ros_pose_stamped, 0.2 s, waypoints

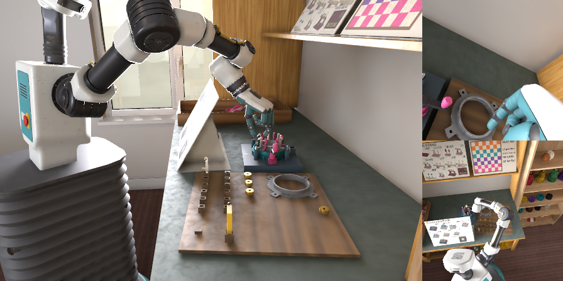R 460 -460 176, 2 -1 -100, 52 -85 2, 12, tips 15 28 125, 15 65 125, 6 44 74, -10 40 66, -21 39 59. Base. Camera -241 -1035 477, 62 71 -34, 75 -66 -2
pose: {position: {x: 0.4599, y: -0.4598, z: 0.1762}, orientation: {x: 0.962, y: 0.273, z: 0.008, w: 0.006}}
gripper: {position: 0.0119}
thumb: {thumb_x: 0.0153, thumb_y: 0.0278, thumb_z: 0.1246}
index: {index_x: 0.0153, index_y: 0.0653, index_z: 0.1255}
middle: {middle_x: 0.0064, middle_y: 0.0441, middle_z: 0.0743}
ring: {ring_x: -0.0099, ring_y: 0.0400, ring_z: 0.0657}
little: {little_x: -0.0214, little_y: 0.0394, little_z: 0.0592}
base: {forward: 0.0000, left: 0.0000, turn_left: 0.000}

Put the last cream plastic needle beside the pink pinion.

pose: {position: {x: 0.4207, y: -0.4105, z: 0.1639}, orientation: {x: 0.951, y: 0.310, z: 0.002, w: 0.003}}
gripper: {position: 0.0120}
thumb: {thumb_x: 0.0154, thumb_y: 0.0276, thumb_z: 0.1246}
index: {index_x: 0.0148, index_y: 0.0654, index_z: 0.1255}
middle: {middle_x: 0.0063, middle_y: 0.0440, middle_z: 0.0743}
ring: {ring_x: -0.0100, ring_y: 0.0401, ring_z: 0.0648}
little: {little_x: -0.0212, little_y: 0.0394, little_z: 0.0593}
base: {forward: 0.0000, left: -0.0001, turn_left: 0.000}
